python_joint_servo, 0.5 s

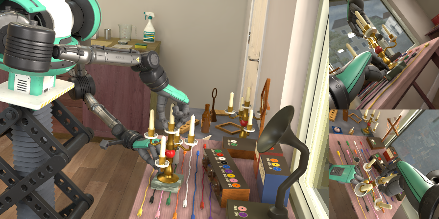R joints 102 58 -106 119 69 -46 30, 478 -112 272, 0 -1 -100, 77 64 -1, 25, tips 15 27 124, 24 67 125, 7 67 125, -10 41 63, -22 39 57. L joints 2 13 -42 92 53 11 -46, 449 -77 101, 63 -43 -64, -53 37 -77, 0, tips 15 -48 122, 24 -51 126, 5 -50 125, -10 -43 56, -22 -42 51. Torso joints 246. Base. Camera 657 -1238 703, -17 93 -32, 98 20 6
right.servo_j([1.788, 1.011, -1.846, 2.075, 1.200, -0.800, 0.526])
right.gripper.move(0.025)
right.move_thumb(0.015, 0.027, 0.124)
right.move_index(0.024, 0.067, 0.125)
right.move_middle(0.007, 0.067, 0.125)
right.move_ring(-0.010, 0.041, 0.063)
right.move_little(-0.022, 0.039, 0.057)
left.servo_j([0.035, 0.230, -0.735, 1.607, 0.924, 0.189, -0.799])
left.gripper.move(0.000)
left.move_thumb(0.015, -0.048, 0.122)
left.move_index(0.024, -0.051, 0.126)
left.move_middle(0.005, -0.050, 0.125)
left.move_ring(-0.010, -0.043, 0.056)
left.move_little(-0.022, -0.042, 0.051)
torso.move(0.246)
base.move(0.000, 0.000, 0.000)

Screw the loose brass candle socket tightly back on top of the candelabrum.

right.servo_j([1.683, 0.907, -1.710, 1.726, 2.027, -0.969, -0.898])
right.move_thumb(0.014, 0.027, 0.124)
right.move_index(0.024, 0.066, 0.125)
right.move_ring(-0.010, 0.040, 0.066)
right.move_little(-0.021, 0.039, 0.060)
left.servo_j([0.034, 0.229, -0.733, 1.608, 0.923, 0.186, -0.801])
left.move_thumb(0.017, -0.053, 0.120)
left.move_index(0.022, -0.044, 0.123)
left.move_middle(0.005, -0.044, 0.121)
left.move_ring(-0.010, -0.043, 0.055)
torso.move(0.245)
